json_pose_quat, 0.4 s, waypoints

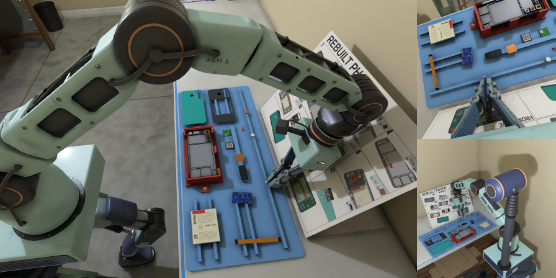R 558 31 21, -34 1 -94, 3 100 0, 3. Camera 369 -263 578, 4 63 -78, 99 -11 -3
{"arm": {"position": [0.558, 0.031, 0.021], "rotation": [0.175, -0.012, -0.985, -0.002], "gripper": 0.003}}

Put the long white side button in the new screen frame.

{"arm": {"position": [0.531, 0.047, 0.053], "rotation": [0.127, -0.140, -0.982, 0.013], "gripper": 0.000}}
